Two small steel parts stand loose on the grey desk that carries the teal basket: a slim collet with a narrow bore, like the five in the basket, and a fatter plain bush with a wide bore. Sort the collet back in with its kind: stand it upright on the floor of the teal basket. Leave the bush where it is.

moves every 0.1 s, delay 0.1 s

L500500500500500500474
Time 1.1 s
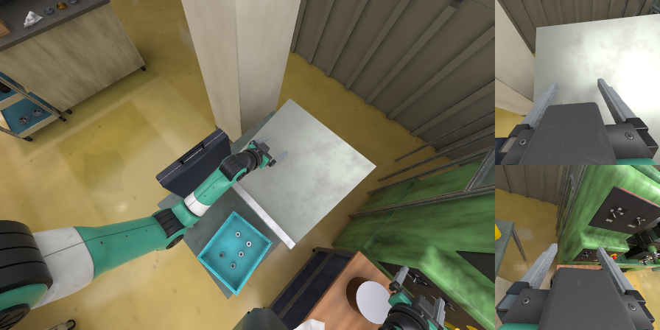C569 R626650217577554533554471421080e522627173 L531657330561554558568500427080e449627253

L493499495
L481498487500499500500
L466497477499498501500
L454496469499497501500
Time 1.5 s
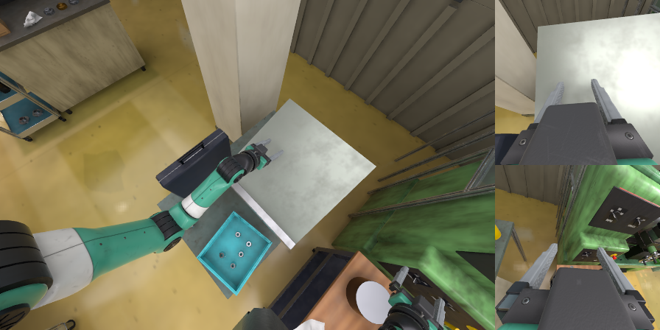C569 R626650217577554533554471421080e522627173 L528656328561554558569500427054e447628251

L447495465500496501500
L444496463500495500500
L443496463500494500500
L443497463500494500500
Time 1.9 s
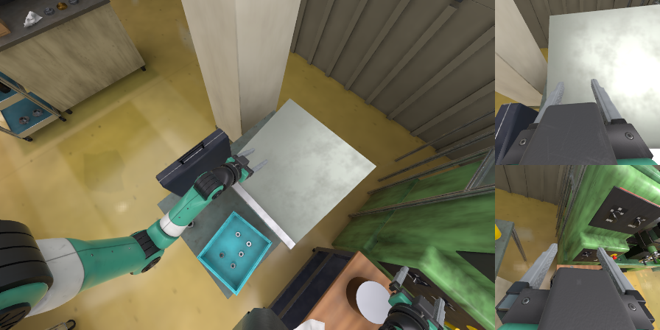C569 R626651217577554533554471421080e523627173 L511655316558555560572500430054e435630239

L442497463499494501500
L442498462498495501500
L443498462497495502500
L444499463497495503500
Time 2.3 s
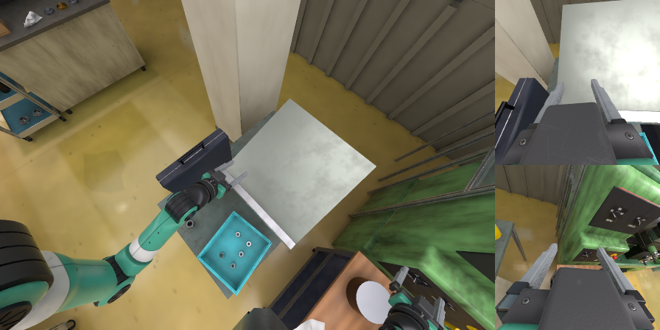C569 R626650217577554533554471421080e523627173 L493654304554556563576500435054e419628224

L450499467497496503500
L458499472
L471499481498498501500
L484500489
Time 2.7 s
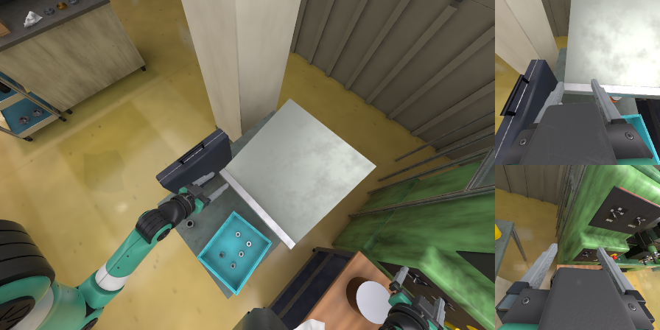C569 R626651217577554533554471421080e523627173 L477654293550560563579500438054e409621209

hold
hold
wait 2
R500501500 L500501500
R500504500e500504500 L500504500e499504501
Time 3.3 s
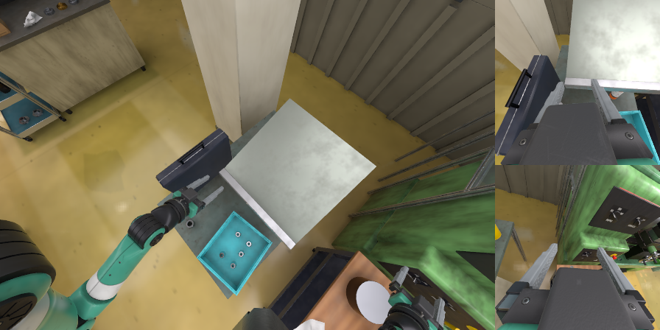C569 R626650217577554533554471421080e522627173 L474654292549560563579500439054e407619204

R500508500e500509500 L500508500e499509501
R500514500e500514500 L500514500e499514500
R500518500e500519500 L500518500e500519500
R500523500e500523500 L500523500e500523500
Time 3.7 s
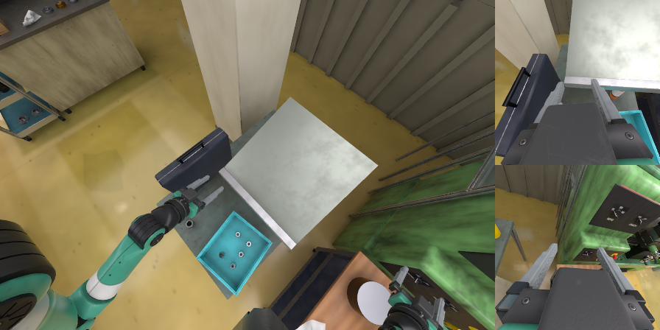C569 R626651217577554533554471421080e522626173 L474654291549560563579500439054e407618204

R500528500e500526500 L500528500e500526500
R500532500e499528500 L500532500e500527500
R500532500e499528500 L500532500e500527500
R500531500e499528500 L500531500e500527500
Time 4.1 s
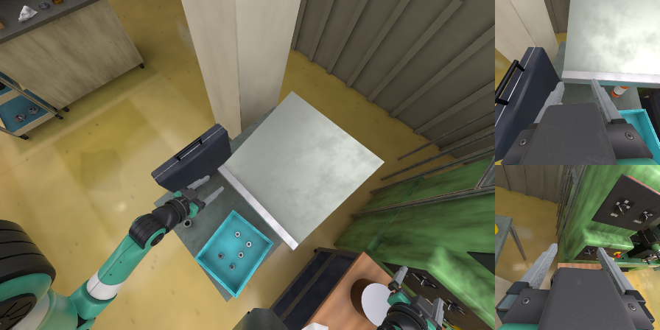C569 R626651217577554533554471421080e522627173 L474654292549560563579500439054e407619204

R500529500e500527500 L500528500e500527500
R500528500e500527500 L500528500e500527500
R500526500e500527500 L500526500e500527500
R500526500e500527500 L500527500e500527500
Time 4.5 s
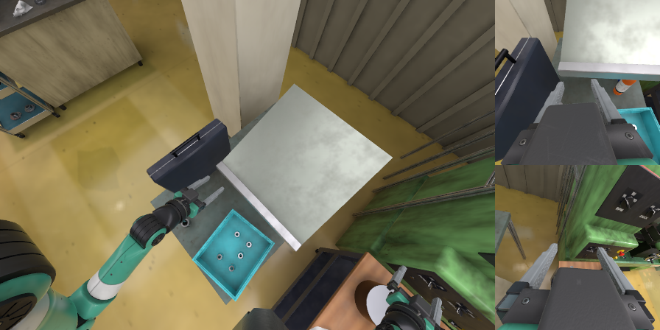C569 R626652217577554533554471421080e522626173 L474655292549560563579500439054e407618204

R500526500e500527500 L500526500e500527500
R500527500e500527500 L500527500e500527500
R500527500e500527500 L500527500e500527500
R500527500e500527500 L500526500e500527500
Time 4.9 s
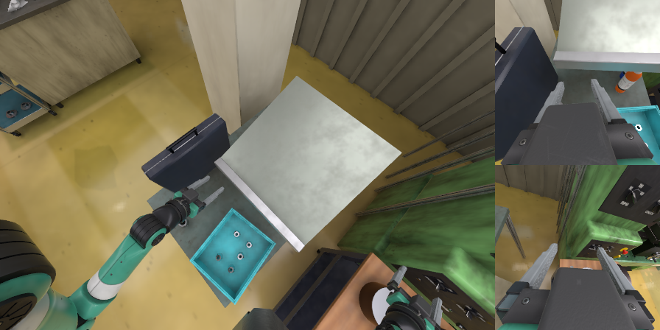C569 R626652217577554533554471421080e522626173 L474655292549560563579500439054e407617204

R500526500e500527500 L500526500e500527500
R500527500e500527500 L500527500e500527500
R500527500e500527500 L500528500e500527500
R500527500e500527500 L500527500e500527500
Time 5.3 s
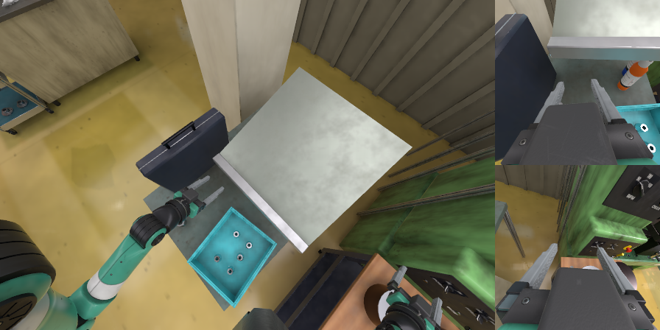C569 R626652217577554533554471421080e522626173 L474655292549560563579500439054e407618204

R500526500e500527500 L500526500e500527500
R500527500e500527500 L500527500e499527500
R500527500e500527500 L500527500e499527500
R500527500e500527500 L500526500e500527500
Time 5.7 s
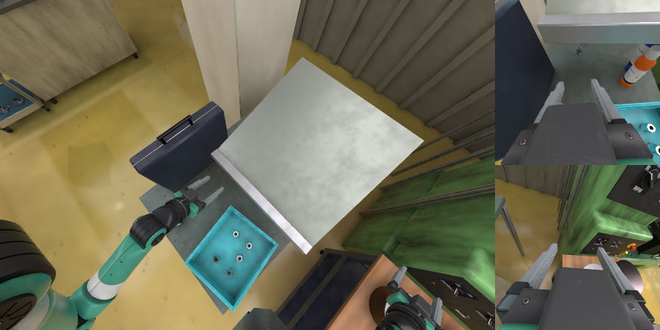C569 R626652217577554533554471421080e522626173 L474655292549560563579500439054e407618204

R500527500e500527500 L500527500e500527500
R500527500e500527500 L500527500e500527500
R500528500e500527500 L500528500e500527500
R500527500e500527500 L500527500e500527500
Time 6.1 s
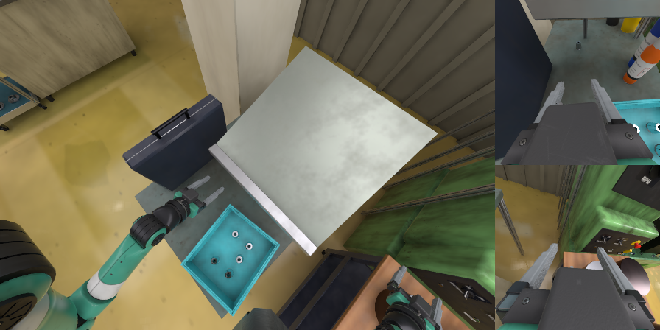C569 R626652217577554533554471421080e522626173 L474655292549560563579500439054e407618204

R500526500e500527500 L500526500e500527500
R500526500e500527500 L500526500e500527500
R500526500e500527500 L500526500e500527500
R500527500e500527500 L500527500e500527500
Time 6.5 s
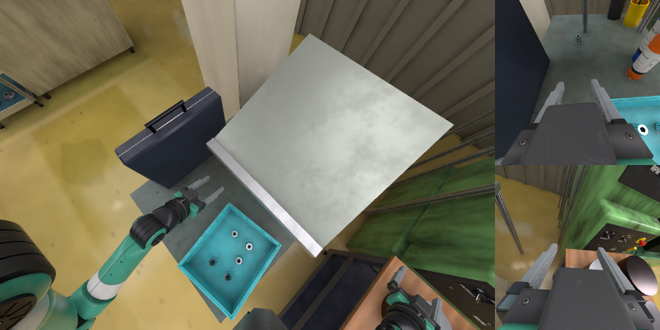C569 R626652217577554533554471421080e522626173 L474655292549560563579500439054e407617204

R500527500e500527500 L500527500e500527500
R500527500e500527500 L500527500e500527500
R500525500e500527500 L500525500e500527500
R500522500e501527500 L500522500e500527500
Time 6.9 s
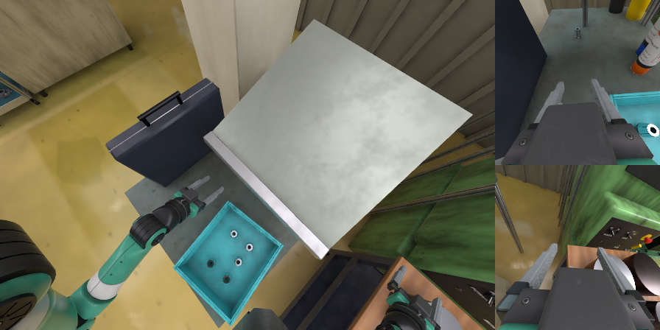C569 R626652217577554533554471421080e522626173 L474655292549560563579500439054e407618204

R500517500e501523500 L500517500e500523500
R500511500e501516500 L500511500e500516500
L500506500
hold
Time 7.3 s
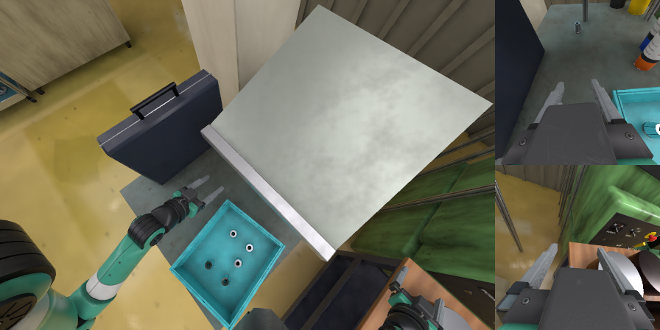C569 R626650217577554533554471421080e522626173 L474653291549560563579500439054e407618204

hold
hold
L509503510
R500501500 L518506521501500500500
L529509534
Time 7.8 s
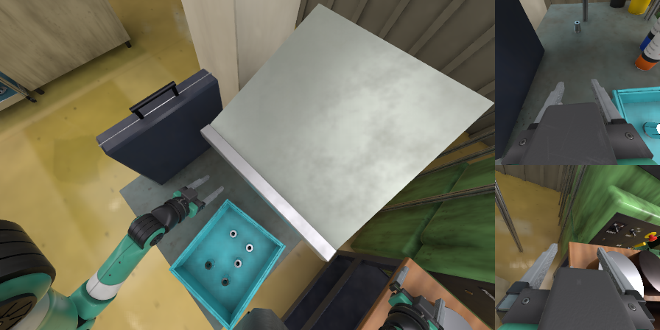C569 R626650217577554533554471421080e523627173 L475654292549560563579500439054e408619205

L535510542502500499500
L538511545
L539511546
L539512546501501500500
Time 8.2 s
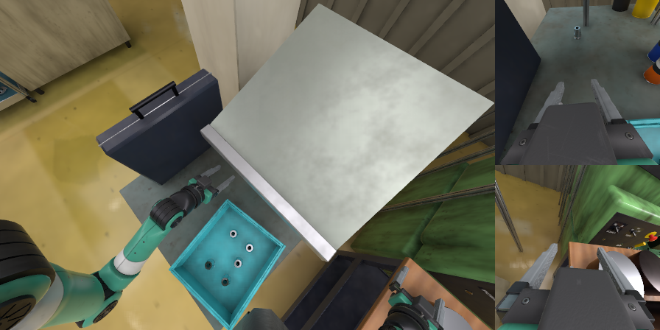C569 R626650217577554533554471421080e522627173 L485657304549559564579500439054e416626217

L539512546500501500500
L539512545499501501500
L539512545498501502500
L539512545497501503500
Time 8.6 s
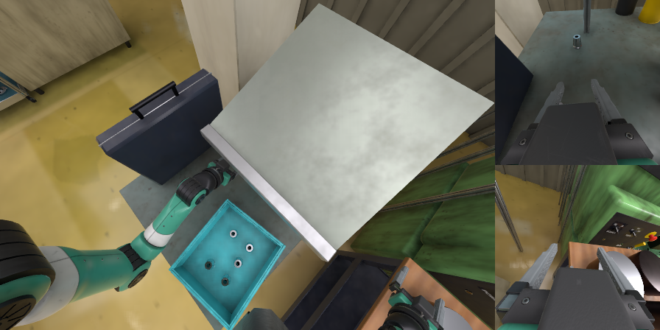C569 R626650217577554533554471421080e522627173 L498661319550559564579500438054e429630233

L539512545496501504500
L537511543495501504500
L534510540495500504500
L528509533495500504500
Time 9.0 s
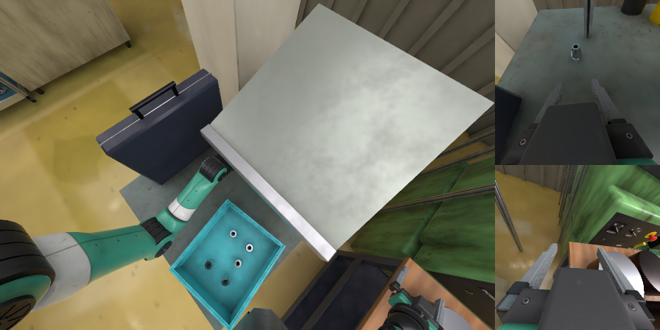C569 R626650217577554533554471421080e522627173 L510665334549563561578500437054e442629249

L522507525
L513504515
hold
hold
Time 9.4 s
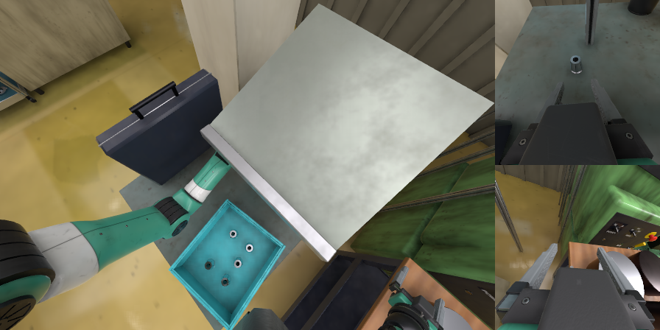C569 R626650217577554533554471421080e522627173 L519667343546567558578500437054e451624260

hold
hold
L506503507498500501500
L511506514497500502500
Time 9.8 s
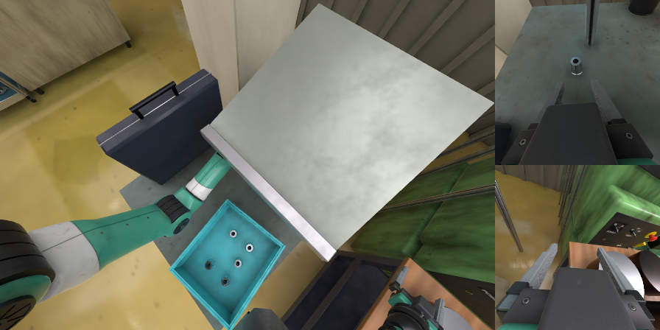C569 R626650217577554533554471421080e522627173 L519667344546567558578500437054e452624261

L517508520496500503500
L518508521496500503500
L516507519496500503500
L513506516
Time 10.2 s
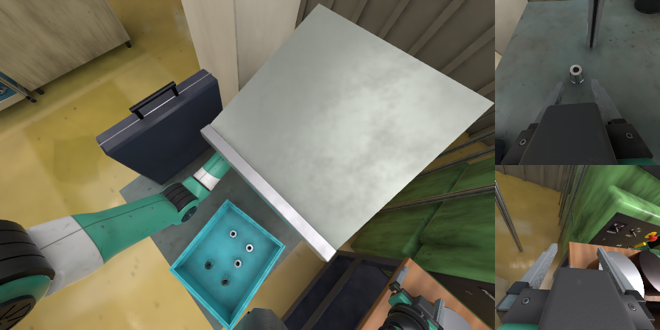C569 R626650217577554533554471421080e522627173 L524670350544571555578500437054e457619268

L509504512
L507503509
hold
hold
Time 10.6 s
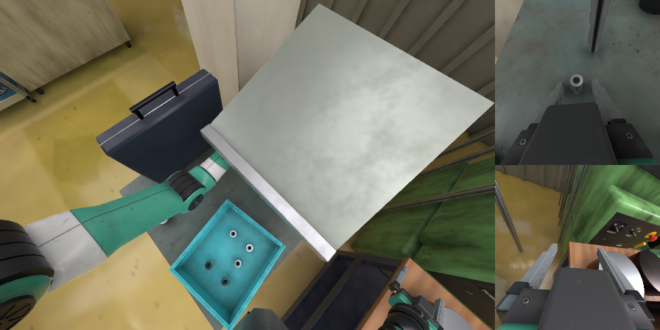C569 R626650217577554533554471421080e522627173 L527671354543572554578500437054e462613274

hold
L500500500500500500470
hold
hold
hold
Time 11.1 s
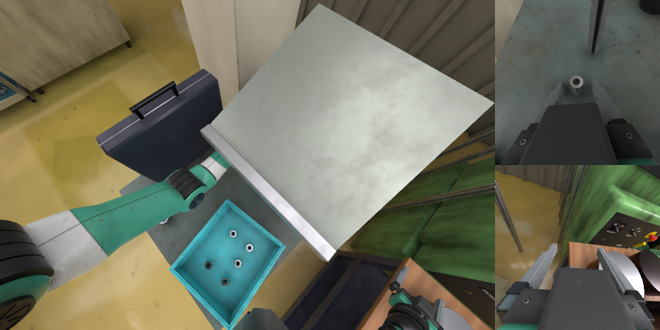C569 R626650217577554533554471421080e522627173 L527671354543572554578500437051e463612275

hold
hold
L500499500
L500494500502500499500
L500487500504500497490
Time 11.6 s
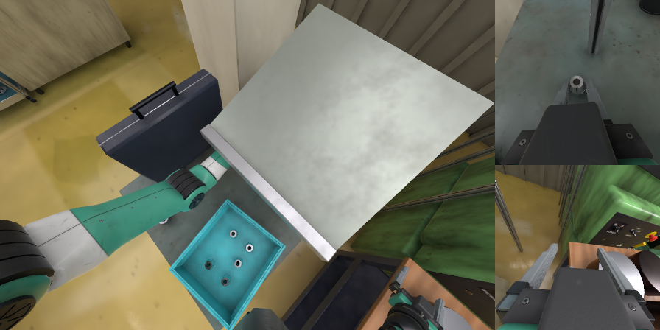C569 R626650217577554533554471421080e522627173 L527671354543572554578500437031e463612275

L501480501507500494500
L501476501510500492500
L500474500512500490500
L499473499513500490500
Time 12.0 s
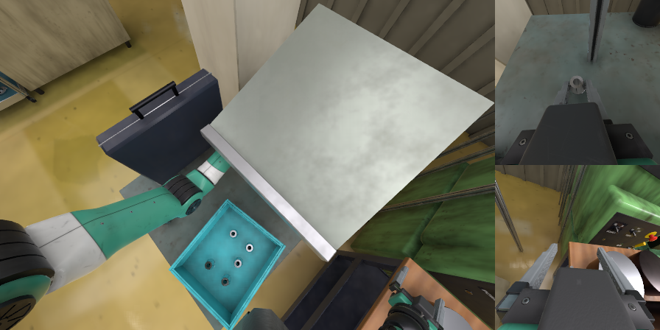C569 R626650217577554533554471421080e523627173 L528666355547567558578500437031e461616272

L498474498511500491500
L498477498509500493500
L499485499506500495500
hold
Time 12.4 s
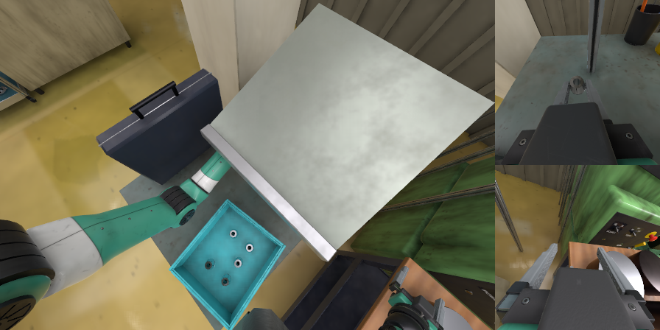C569 R626650217577554533554471421080e523627173 L527657354553553566578500437031e456620266

hold
hold
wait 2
B495500500
L500499500 B487500500
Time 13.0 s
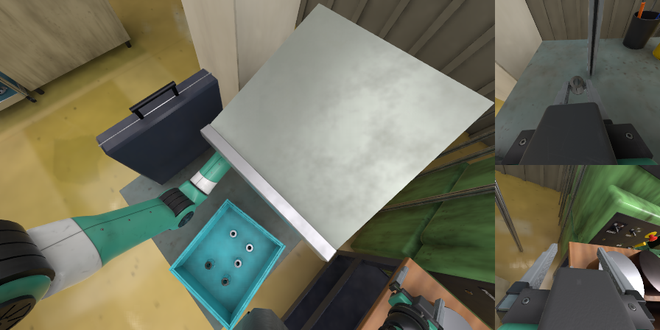C569 R626650217577554533554471421080e523627173 L527656354554550567578500437031e455621265

B476500500
B466500500
B457500500
B449500500
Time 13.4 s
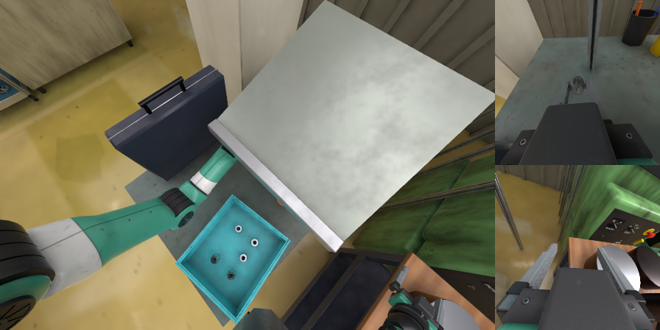C569 R626650218577554533554471421080e522627173 L527656354554550567578500437031e455621265

B441500500
B435500501
B431500501
B428500500
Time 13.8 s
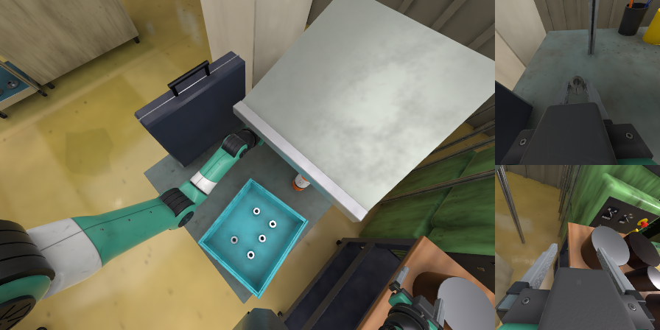C569 R626650217577554533554471421080e522627173 L527656354554550567578500437031e455621265

B426500500
B425500500
B426500501
B429500500
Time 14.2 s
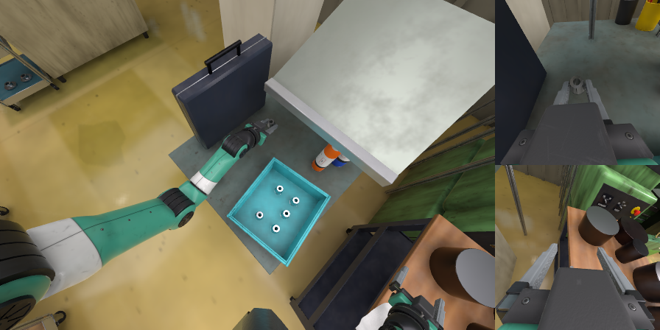C569 R626650217577554533554471421080e523627173 L527656354554551567578500437031e455621265

B433500500
B438500500
B445500501
B453500501
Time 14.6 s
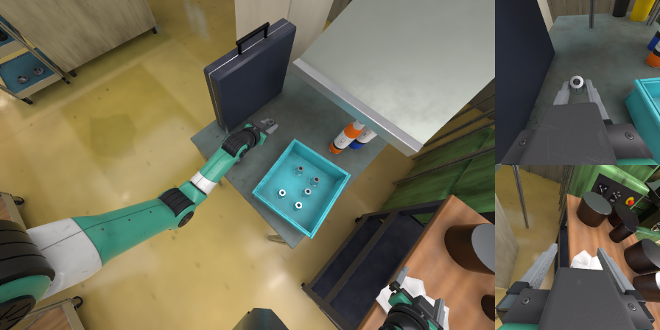C569 R626651217577554533554471421080e523627174 L527656354554551567578500437031e455621265

B461500500
B470500500
B480500500
B491500500
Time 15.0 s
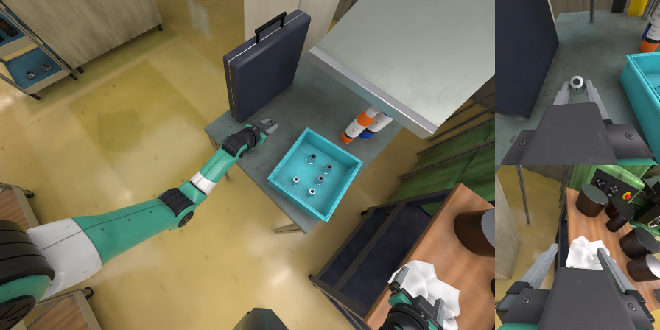C569 R625651217577554533554471421080e523627174 L527656354554551567578500437031e455621265

hold
hold
L506491494 B500500500
L511483484499501501500
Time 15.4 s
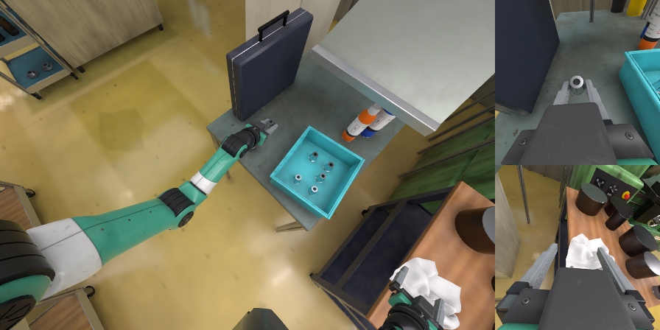C569 R626650217577554533554471421080e522627173 L527656354554550567578500437031e455621265

L522473473500502500500
L530468464
L538470456501503499500
L541475450501503499500
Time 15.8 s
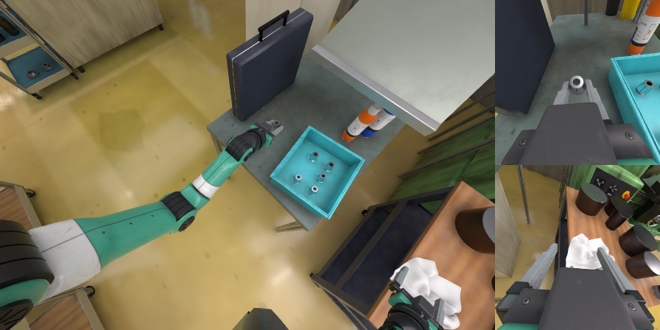C569 R626650217577554533554471421080e523627173 L533649347555551567577500436031e457622262

L544484447501504499500
L545491446501504499500
L545499446500504499500
L542506449499504500500
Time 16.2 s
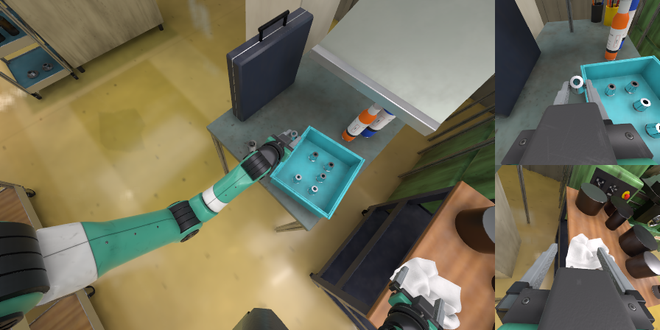C569 R626650217577554533554471421080e522627173 L546642331557550565575501434031e461622256

L536518456497503502500
L528529464495503505500
L518537476493502507500
L509541486492501508500
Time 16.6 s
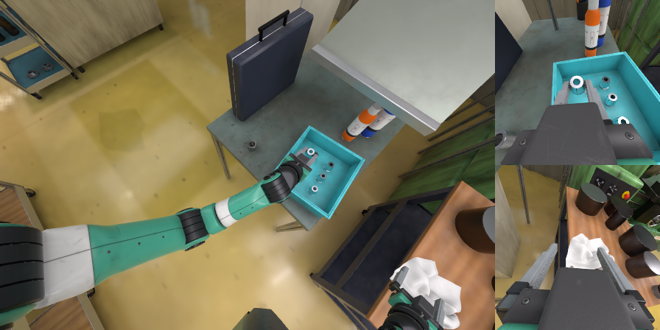C569 R626650217577554533554471421080e522627173 L559647316559552562573500431031e467620252

L502539494491501508500
L499535497491500508500
L498529498491500508500
L498524499492500507500
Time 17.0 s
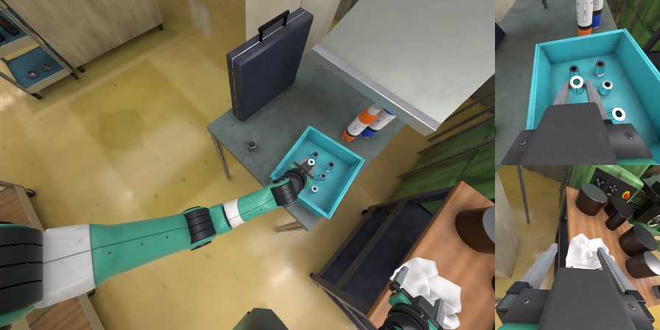C569 R626650217577554533554471421080e522627173 L561660312554563556572500430031e472617253

L499520499494500506500
L499516500495500505500
L499513499
L500509500
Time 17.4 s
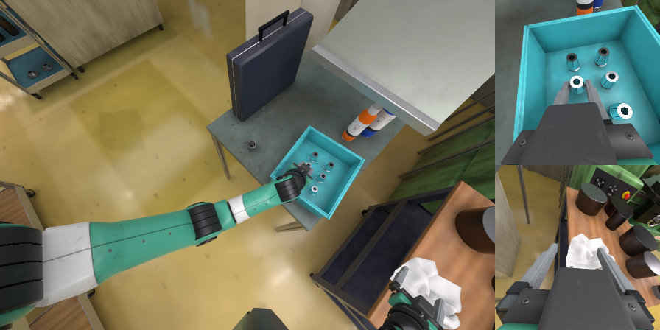C569 R626651217577554533554471421080e522627173 L561667311549570551572500431031e475614255

hold
L500502500
hold
hold
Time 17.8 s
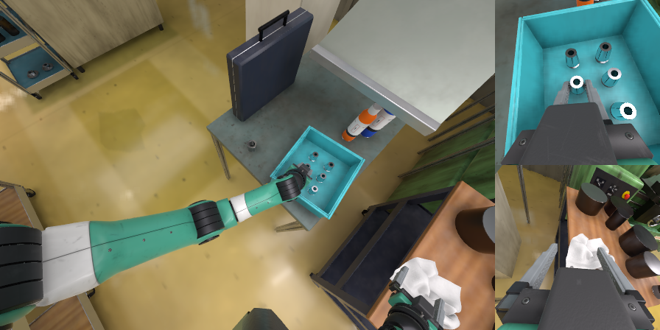C569 R626650217577554533554471421080e522627173 L560670311548572550572500431031e476613256

L500501500
L500501500500500500511
hold
hold
hold
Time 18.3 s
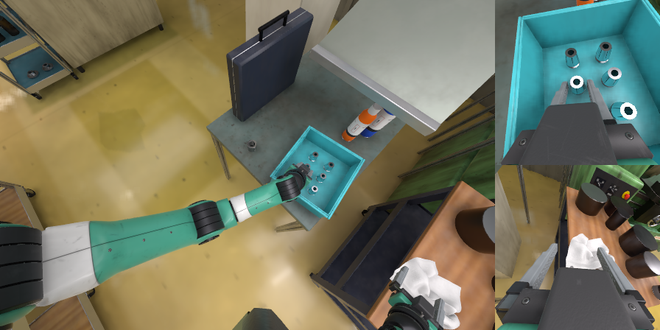C569 R626650217577554533554471421080e523627173 L561670311548572550572500431042e476613256

hold
L501497500502500498500
L501492501504500496500
L501485501508500493500
L501480501510500490500
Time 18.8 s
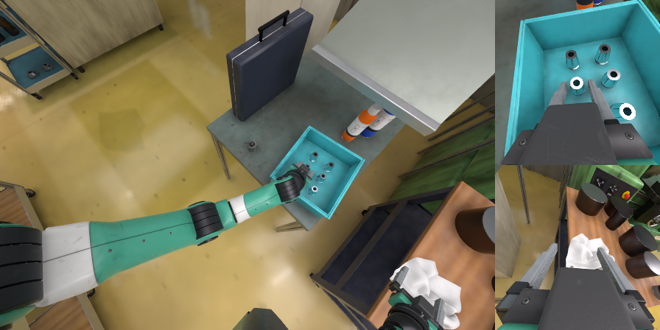C569 R626650217577554533554471421080e522627173 L561668312550570552572500431042e476614256

L501474501513500487500
L500468501515500486538
L497456497514500487500
L493446492512500489500
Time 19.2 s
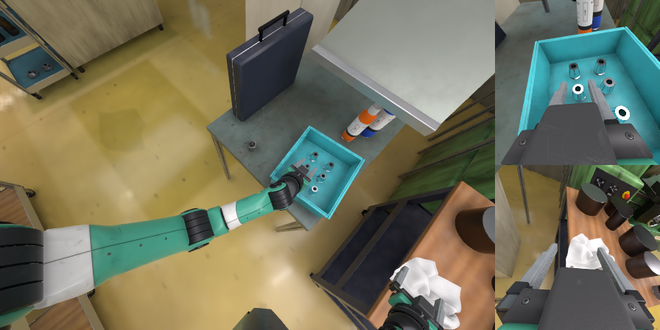C569 R626650217577554533554471421080e523627173 L561660312558554561572500431049e470619252

L488444487509500491500
L483450483507500493500
L481462481506500494500
L482473482505500496500
